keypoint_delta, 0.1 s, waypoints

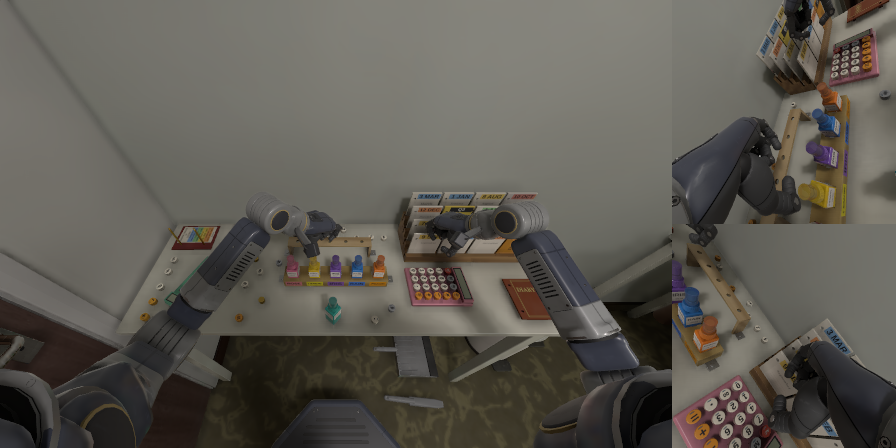R 281 542 407, 0 100 0, -42 0 91, 15, tips 18 25 107, 17 67 108, 7 44 74, -10 41 66, -21 39 60. L -37 542 405, -2 100 6, -77 2 -63, 24, tips 16 -20 107, 16 -74 108, 6 -44 74, -10 -40 66, -22 -39 60. Base. Head 0 48. Camera 694, 0 74 67, 100 0 0

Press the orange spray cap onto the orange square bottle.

R500500500503501496499501504t500499501i500500500m500500499r500500500l500501498 L431500497489498504495499510t501500501i500500500m500500499r500500500l500500500 B500500500 E495500
